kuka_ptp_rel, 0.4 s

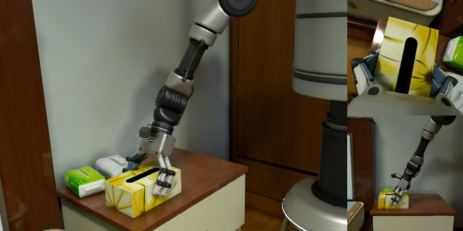R joints -44 111 41 76 22 63, 390 474 36, 0 50 -86, 100 0 0, 112. Torso joints 59. Camera -295 1085 472, 65 -71 -25, -74 -67 -4

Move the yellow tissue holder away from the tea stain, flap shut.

PTP_REL {A1 0.02, A2 -0.37, A3 0.47, A4 -0.08, A5 0.00, A6 -0.04}
GRIP(120.0)
